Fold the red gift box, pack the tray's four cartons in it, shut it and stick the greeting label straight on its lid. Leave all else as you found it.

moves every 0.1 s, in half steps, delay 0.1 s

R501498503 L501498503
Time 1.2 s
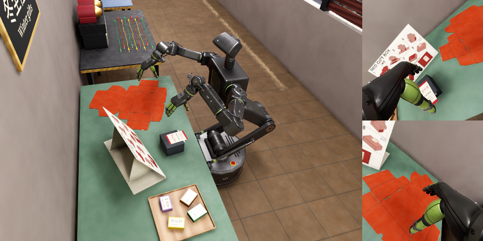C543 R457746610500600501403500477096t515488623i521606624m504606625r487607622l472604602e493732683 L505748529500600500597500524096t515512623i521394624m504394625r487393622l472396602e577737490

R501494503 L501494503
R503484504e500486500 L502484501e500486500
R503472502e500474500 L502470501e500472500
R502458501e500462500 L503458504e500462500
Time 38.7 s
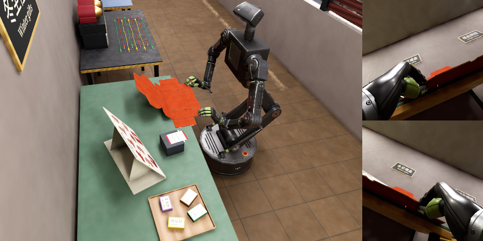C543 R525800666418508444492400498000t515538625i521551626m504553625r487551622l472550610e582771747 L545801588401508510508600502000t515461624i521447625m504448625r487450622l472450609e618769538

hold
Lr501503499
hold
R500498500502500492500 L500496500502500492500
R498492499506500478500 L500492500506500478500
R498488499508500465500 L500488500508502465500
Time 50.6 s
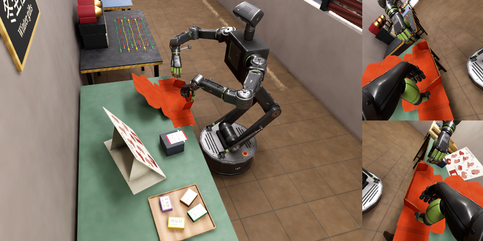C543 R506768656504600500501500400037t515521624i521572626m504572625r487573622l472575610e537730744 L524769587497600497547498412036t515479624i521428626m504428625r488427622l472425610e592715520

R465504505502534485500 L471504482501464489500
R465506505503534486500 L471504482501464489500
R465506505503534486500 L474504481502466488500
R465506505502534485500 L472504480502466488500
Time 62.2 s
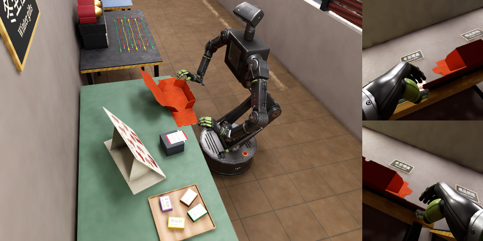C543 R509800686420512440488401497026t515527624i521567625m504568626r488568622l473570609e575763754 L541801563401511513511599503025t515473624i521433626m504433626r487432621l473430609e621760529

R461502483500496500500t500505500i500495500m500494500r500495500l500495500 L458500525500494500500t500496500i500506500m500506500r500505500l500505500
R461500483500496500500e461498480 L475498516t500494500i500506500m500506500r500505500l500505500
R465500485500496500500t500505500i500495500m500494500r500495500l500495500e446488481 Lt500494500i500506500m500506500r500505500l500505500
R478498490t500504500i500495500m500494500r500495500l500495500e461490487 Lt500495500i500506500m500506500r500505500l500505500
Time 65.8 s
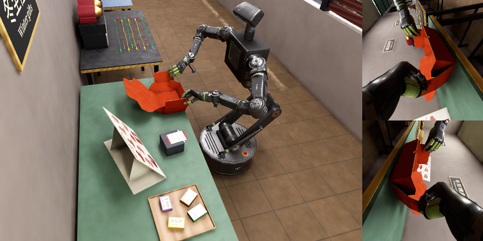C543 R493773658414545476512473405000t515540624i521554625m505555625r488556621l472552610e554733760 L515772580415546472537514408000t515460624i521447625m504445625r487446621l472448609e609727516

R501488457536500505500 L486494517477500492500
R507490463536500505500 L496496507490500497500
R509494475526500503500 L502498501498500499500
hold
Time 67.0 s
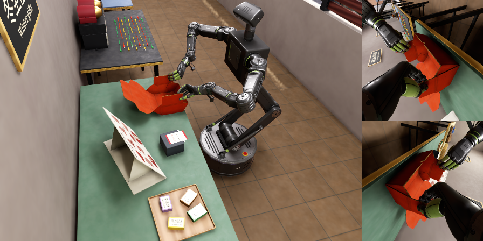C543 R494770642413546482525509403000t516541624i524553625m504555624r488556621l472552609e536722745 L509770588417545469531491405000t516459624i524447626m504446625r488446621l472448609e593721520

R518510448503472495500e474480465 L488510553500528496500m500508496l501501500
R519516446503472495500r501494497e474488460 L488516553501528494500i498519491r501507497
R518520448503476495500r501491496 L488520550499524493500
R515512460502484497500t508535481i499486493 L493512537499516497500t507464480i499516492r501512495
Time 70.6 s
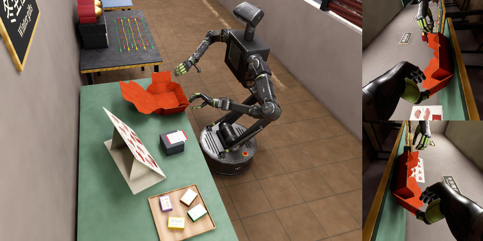C543 R505772662417545467512456411030t515525624i521569626m504569625r488569621l473571610e574744766 L529774578411543483538545419030t516476624i521431626m504431626r488431621l472429609e629735516

R488440498510512494500 L496500548513486505500
R486436492511514492500 L498498549516484504500
R485432489512514491500 L499498547518484505500
R479438481517514487500 L498498545518482505500e469562538
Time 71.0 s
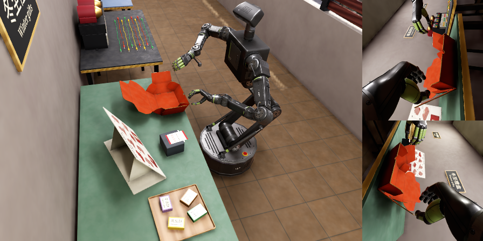C543 R501759662416550479502463407030t515525624i521569626m504569625r488569621l473571610e564732766 L528774588412542478544555429030t516476624i521431626m504431626r488431621l472429609e623747521

R466454471523514483500 L496496539520478505500e471564543
R453472462527510481500 L496496532523476504500e474564550
R447488456529502477500 L498496524524474502500
R447496456528494475500 L498494520525474500500
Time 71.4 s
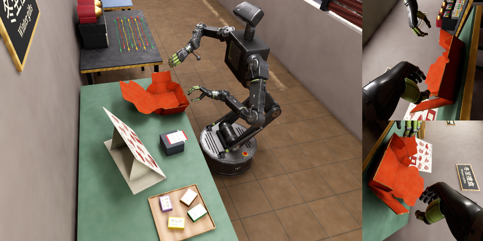C543 R493749656422563497489482402030t515525624i521569626m504569625r488569621l473571610e544729753 L528774597415544470553568449030t516476624i521431626m504431626r488431621l472429609e616764533

R449498460524488474500 L498494520525474496500
R455496466519482474500 L499492522525474493500
R459496470515476474500 L499490522526476491500
R463496472510474471500 L499492522526480490500
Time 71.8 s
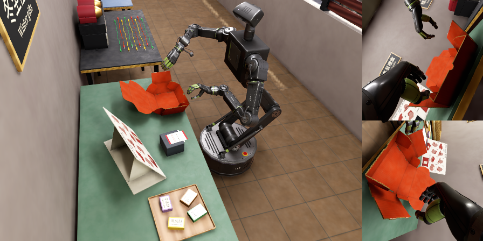C543 R482750648435576503497501400030t515525624i521569626m504569625r488569621l473571610e532723741 L527773601424553463563573474030t516476624i521431626m504431626r488431621l472429609e613775546

R465498473507474472500 L498492520527482488500
R468498475504472472500 L499492518528484486500e476524551
R469496478502472471500 L499490518529488484500
R471498479501474470500 L497490517530490483500
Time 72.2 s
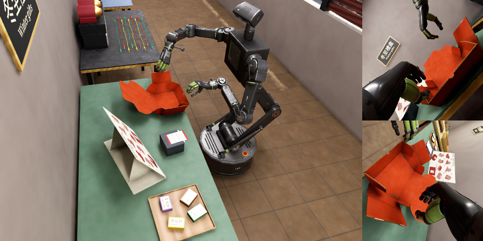C543 R475750643450586497515505401030t515525624i521569626m504569625r488569621l473571610e528721732 L527773605433566465571570495030t516476624i521431626m504431626r488431621l472429609e609780554

R471504479501474470500 L497492517530494483500
R469518482501476470500 L498492515530496483500
R467542486500478472500 L499492513532496484500
R469566490497482477500 L493506512530498487500
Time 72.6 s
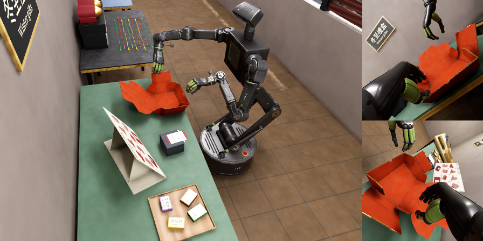C543 R467754638474596490536500407030t515525624i521569626m504569625r488569621l473571610e521721712 L527772609446582481580557516030t516476624i521431626m504431626r488431621l472429609e605783564

R474590497496490486500 L480530507525500489500
R482582504498496495500 L477538503518500492500
R491544504 L488522500
hold
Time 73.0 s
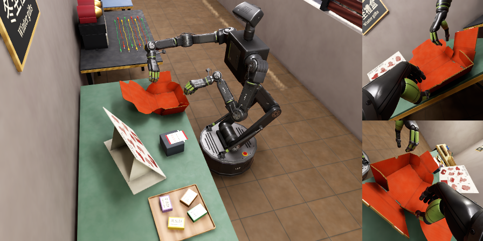C543 R462770637484598486542494410030t515525624i521569626m504569625r488569621l473571610e521726701 L523778611452588495584548526030t516476624i521431626m504431626r488431621l472429609e606784565

hold
hold
R502498501
hold
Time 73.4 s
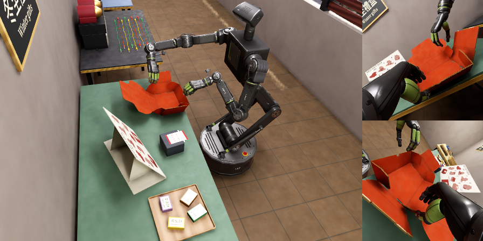C543 R462771638483598486542495409030t515525624i521569626m504569625r488569621l473571610e521726701 L523779611452587495584548526030t516476624i521431626m504431626r488431621l472429609e607784565

L500498500
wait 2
R497522496 L490520497e500496488
R491546492498500499500t500505500i500494500m500496500r500495500l500495500 L478542494500502500500t499495500i500506500m500506500r500505500l500505500
R487558490 L472552493
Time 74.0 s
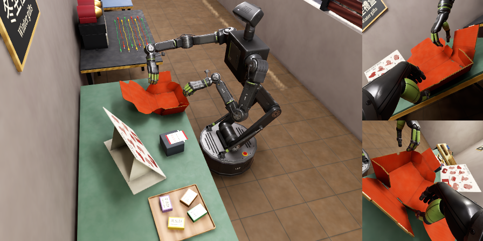C543 R461774637483598486542495409029t515525624i521569626m504569625r488569621l473571610e521727700 L521782611452587494584548525030t516476624i521431626m504431626r488431621l472429609e606784565

R487552490t500505500i500494500m500496500r500495500l500495500 L476546493t500495500i500506500m500506500r499505500l501506500
R496532495t500504500i500494500m500496500r500495500l500495500 L488528498t500496500i500506500m500506500r500505500l501506500
R501508498t500504500i500494500m500496500r500495500l500494500 L498510499t500496500i500506500m500506500r500505500l500506500
Rt500504500i500494500m500496500r500495500l500494500 Lt500496500i500506500m500506500r500505500l500506500
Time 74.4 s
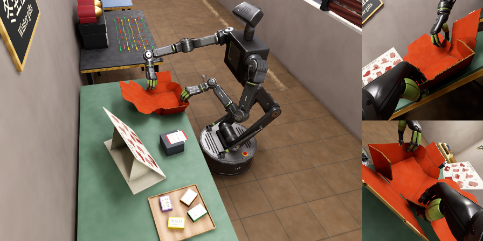C543 R458783636484598486542494409014t515532624i521559626m504563625r488561621l472563610e521728689 L517790610452587495584548525013t515469624i521440626m504441626r488439622l473438610e608784563

Rt500504500i500494499m500496500r500495500l500494500 Lt500496500i500506499m500506499r500505500l500506500
Rt500505500i500493499m500496500r500495500l500494500 Lt500496500i500506499m500506499r500505500l500506500
R504496497502502501500t500505500i500495500m500495500r500495500l500494500 Lt500496500i500506500m500505500r500505500l500505500
R506496497503502502500t499505500m500495500r500495500 Lt500496500i500504500m500499500r500505500
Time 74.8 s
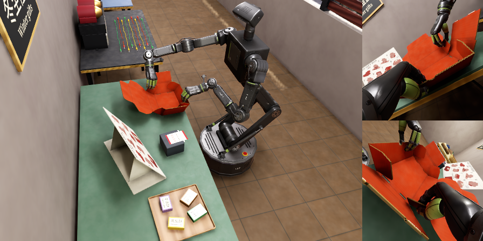C543 R458783636484598486542494409005t516536625i521553625m504558625r488556622l472556610e521728688 L517790610452587495584548525003t515465624i521447625m504447625r488444622l472445610e608784563

R506498497503502502500t499500500i500501500m500495500r500496500 Li500502500r500504500
Rm500495500 Lt501487496i499508497m501505498r500506500l500505500
R504498497501502503500t501510497i499494498m500499499r500495500l500496500 L500498500501500498500t503473487i499513493m501509496r500505500
R509498500499500511500t503525490i499486495m500497497r500496500e502512554 L497496498503500490500t505464480i498519490m501511495r501506497
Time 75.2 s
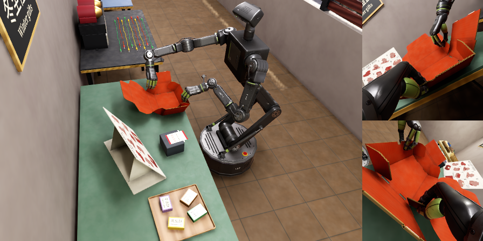C543 R459783635482598488541496409002t515536625i521553626m504552625r487551622l472553610e521729691 L517790610452587495584548525000t515463625i521450626m504449625r487450622l472449610e608784563

R518500505495498520500t505536482i498480491m501494496r501495498 L492492498505500480500r501507497
R522502510492496526500t505537480i498478489m501493496r502493496 L488490498507500476500t505465481i497519490l501502499
R525504509492496530500 L484490496509500473500
R527506509492496535500r501494497 L483492493510500466500r502507497e446482511
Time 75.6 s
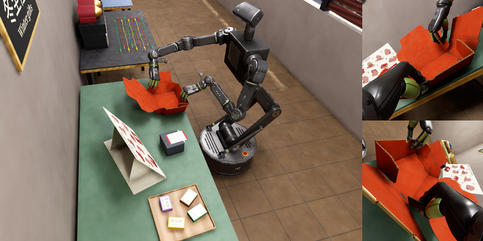C543 R462783635465592483543500410000t515540624i521552626m505552624r488550622l472549610e523734711 L515789609467595499591532526000t515462624i521450625m505450624r487450622l472451609e600782565

R527510509491494536500i498477489 L482492495511500465500e442478513
R526514510489494535500m500494497 L481494494511498465500
R526516510491494536500 L481496494510498466500
R525520509492496535500 L481496494510500466500e444470505
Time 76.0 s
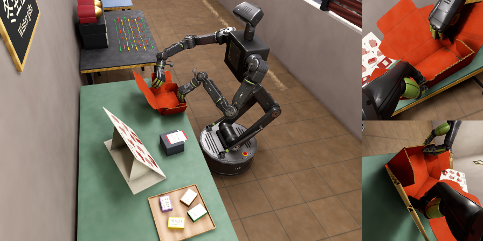C543 R468784637443578475546505411000t516540624i521552626m504551623r488549622l472549610e530739726 L512788609493600507596505528000t516462624i521450625m505450624r487450622l472452609e589778568

R522520506493500533500 L481498494511500465500e442460493
R520522502497506530500 L482498492509498468500e449460489
R515522497500514525500 L490498494505498482500e471476495
R516520493501520523500i498476488m500496498r501496498
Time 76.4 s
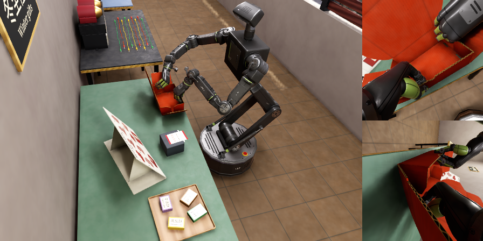C543 R471786637426562474541511409000t515540624i521552626m504551623r488549621l472549610e535743733 L509788608514598513595483527000t516462624i521450625m505450624r487450622l472452609e579770567

R516520493499520522500
R513520493496516523500 Lt504465481r501508496
R508522498494508527500
R503522502494502527500
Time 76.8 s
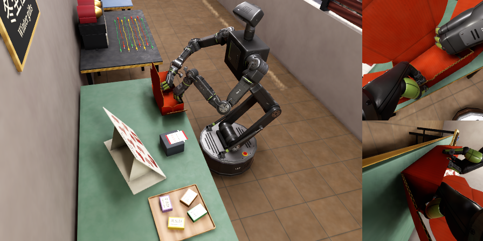C543 R474787636415549480530513405000t516540624i521552626m504551623r488548621l472549610e539750734 L509788608514598513595483527000t516462624i521450625m505450624r487451622l472452609e579771567

R503520504
R501516503 Lr503509496l500499500
R501516503502502501500 Ll501500500
hold
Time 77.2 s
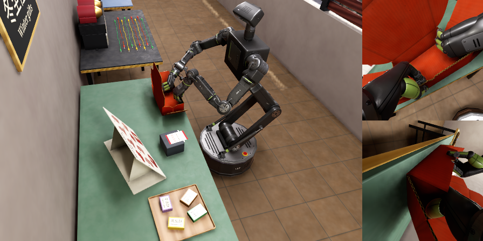C543 R474788636411541479528513405000t515540624i521552626m504551623r488548621l472549610e543755734 L509788608514598513595483527000t516462624i521450625m505450624r487451622l473452609e579771567

hold
Lt503474488i499514494m500506497r501506497
Rt505535481i498475487m501497499 Lt501492497i500504498m500502499r500502499
Lt500501500i498499500m500499500r500499500l500498500
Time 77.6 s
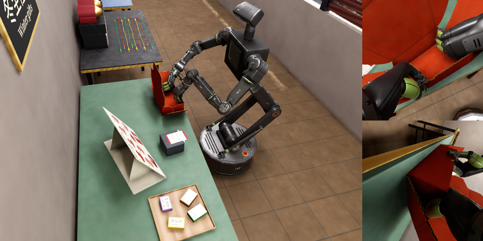C543 R474788636411541479528512405000t515539624i521552626m504551624r488548621l472549610e544756734 L509788608514598513595483527000t517463624i525450625m505450624r487451622l473452609e579771566

Lt499502500i496496500m500496500r500496500l500496500
Lt499504500i499494500m500493500r500494500l499493500
Lt499514500i499482500m500484501r500476501l499480501
Lr500482499l499483501
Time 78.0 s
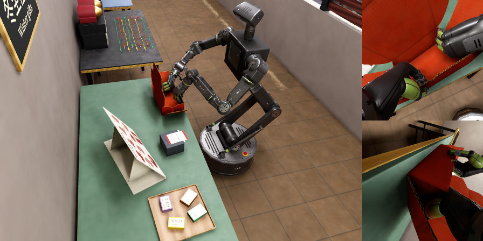C543 R474788636411541479528512405000t515539624i521552626m504551624r488548621l472549610e544756734 L509788608514598513595483528008t516467624i522444625m505444624r487445622l473446609e579771567

Lt500506500i500490500m499490500
Li500497500m499496500r500499499l500494499
hold
hold
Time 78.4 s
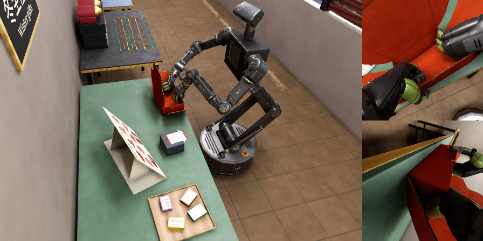C543 R474788636411541479528512405000t515539624i521552626m504551624r488548621l472549610e544756734 L509788608514598513595483528030t515476624i521431625m504431625r487430622l472429609e579771567

hold
L501488498
L501448498e471468482
L504414493498502503500e459452475
L508414474493510512500
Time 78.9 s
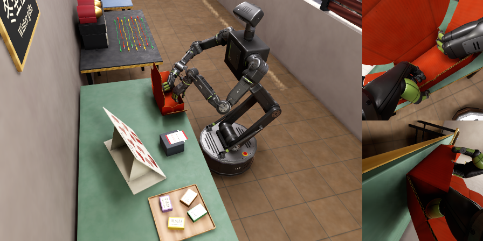C543 R474788636411541479528512405000t515539624i521552626m504551624r488548621l472549610e544756734 L509783608514598513595483528030t515476624i521431625m504431625r487430622l472428609e576768565

L512438459491520520500
R501516503503500502500 L514462446491524525500
L516478443490526526500
Rm500498499r500497498 L516486443491526527500
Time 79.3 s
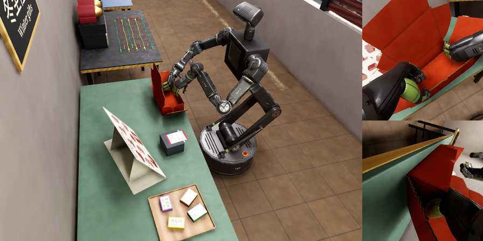C543 R474788636411541479529512405000t515539624i521552626m504551624r488548621l472549610e543756734 L510769600502600506599497517030t515476624i521431625m504431625r487430622l472428609e577763555

L515488442491526527500
L515488442493526528500e580504444
L513486441494526527500
R500516504 L514486439494528527500
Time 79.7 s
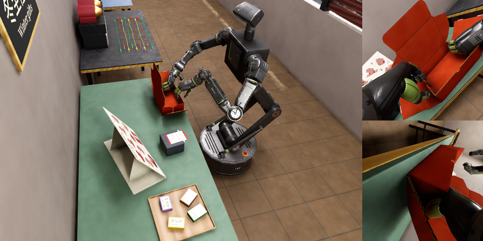C543 R474788635411541479529513405000t515539624i521552626m504551624r487548621l472549610e543755734 L513766586479598501598521494030t515476624i521431625m504431625r487430622l472428609e597763539

L515486437495530525500
Ri498474486r501498499 L514488434495530525500
L509490431496530523500
L503494426495532520500
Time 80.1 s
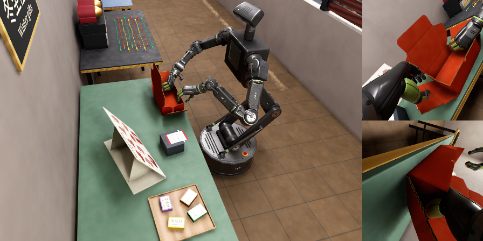C543 R474788635411541479529513405000t515539624i521552626m504551624r488548621l472549610e543755734 L515764572463593503588537471030t515476624i521431625m504431625r487430622l472428609e616755526

L500498419495532520500
L496498417495530520500
L494500416495530518500
Ri498474486m500499500 L493510423491532516500
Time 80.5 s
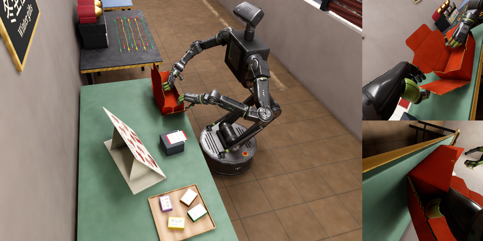C543 R474788635411541479529513405000t515539624i520552626m504551624r488548621l472549610e543755734 L515763557453588509575546452030t515476624i521431625m504431625r487430622l472428609e625745520

L494524433491534516500
L497556461492532514500
L496590486490530513500
L495608504490526510500
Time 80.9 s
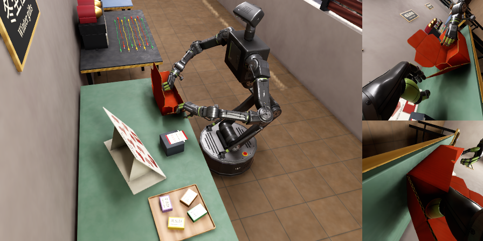C543 R474788635411541479529513405000t515539624i521552626m504551624r488548621l472549610e543755734 L514772543446582518554550432030t515476624i521431625m504431625r487430622l472428609e623753524

L498602508491524508500
L500568509494516506500
hold
hold
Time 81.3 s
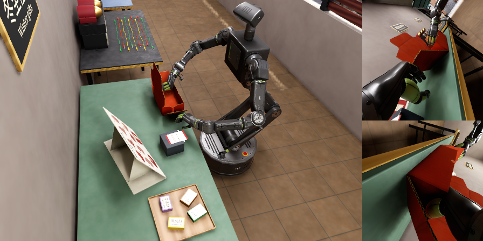C543 R474788635411541479529513405000t515539624i521552626m504551624r488548621l472549610e543755734 L513790544444580522541550423030t515476624i521431625m504431625r487430622l472428609e619761530

hold
R498514503500502504500 L492498526
R496512503501502507500 L487500552498500499500
L483500566
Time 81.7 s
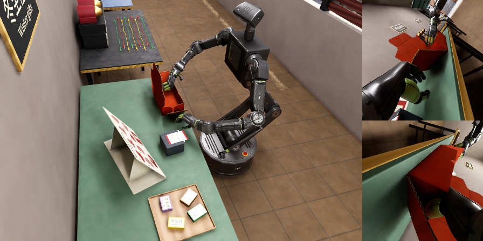C543 R474788635411540479528512405000t515539624i521552626m504551624r488548621l472549610e544756734 L512790548444580522541549423030t515476624i521431625m504431625r487430622l472428609e618762531

R495512504 L482498564
L483494562
L484488557501500503500e490504506
L485480547506508510500e484510512
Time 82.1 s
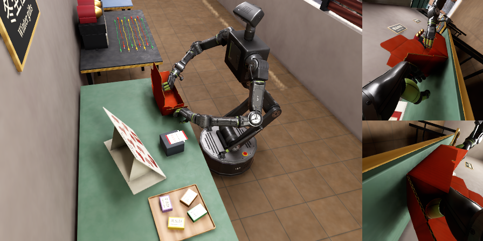C543 R474787635411540479528513405000t516539624i521552626m504551624r488548621l472549610e544756734 L508789561445580521541549423030t515476624i521431625m504431625r487430622l472428609e616764533

Rt505535482i497473485r500499499 L486474533512518516500e475516520
L484468528513528514500
L481464530510534510500
L478466538507536508500
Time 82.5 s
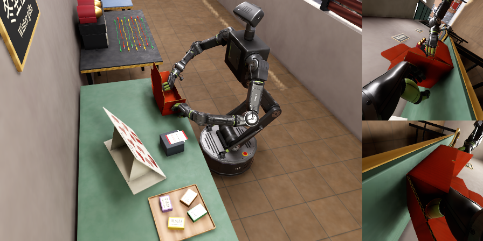C543 R474787635410539479528513405000t516539624i521552626m504551624r488549620l472549610e544756734 L505783569442573536524558422030t515476624i521431625m504431625r487430622l472428609e607766537

L479472541505532507500t500502500i500498500m500497500r500497500l500498500
L482482536503524504500m500495500
L488492525498516499500t500505500i500496500m500492500r500496500l500496500
L489498519497512496500i500495500m499493500
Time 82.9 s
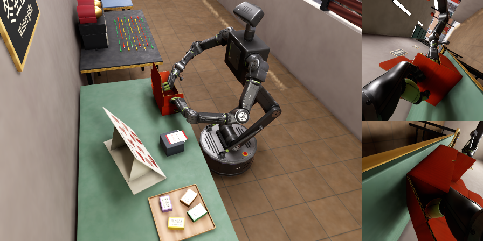C543 R474787635410539479528513405000t516539624i521552626m504551624r488549620l472549610e544756734 L501779576448569550506561421033t515478624i521431625m504429625r487427622l472426609e596764540

L490498522497510496500t500505500i500490501m499492501r500496500l500495500
R495514504501500503500t504535482r500500501 L491500525493506496500i500488501
Rr500498499 L492500523491500495500t500505500i500484501m500491501r500495500l500495500
L492500523490498494500t500503500i500484501
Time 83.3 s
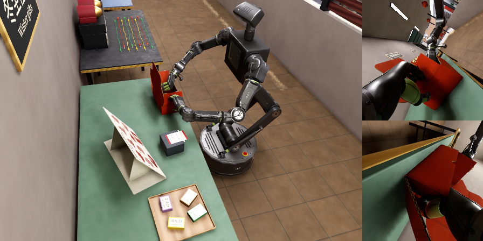C543 R473787635410538479528513405000t516539624i521552626m504551624r488548621l472549610e544756734 L500779579453573550502558419041t515483624i521429624m503423625r487423622l472421609e592762541

L493502524491496492500t500504500i500481500m500491500r500496500l500496500
L495502525489494491500t500503500i500480500m500497500r501497500
L496504523486492492500t500505500i501481500r501496500l501497500
L497508521479492488500i501488500m501501500l500497500
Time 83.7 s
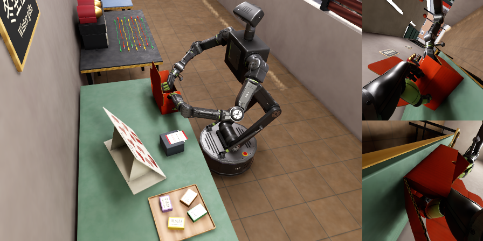C543 R473787636410538478528512405000t516539624i521552626m504551624r488547620l472549610e544756734 L498779583456578544508552415059t515487624i520412625m503414625r488418622l472416609e591761541

L498512520475490484500i501494500m501501500r500498500
L497512517473490483500i501500500m500501500l500499500
L497514514471490482500i501504500e482472487
L496516511470490483500i500509500
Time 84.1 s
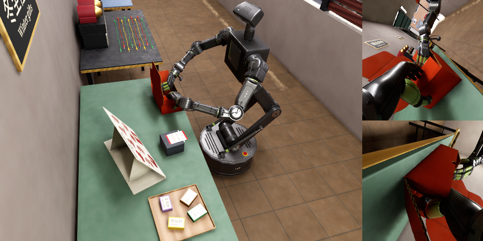C543 R473787636410538478528512405000t516539624i521552626m504551624r488547620l472549610e544757734 L498781586463589526518534408065t515490624i521405625m504416625r488416622l472413609e587756538

L494516506474490485500i500509501
Rt503534482i497472484m500500501 L496510503483494490500i499507501
L498506499i499506500
hold
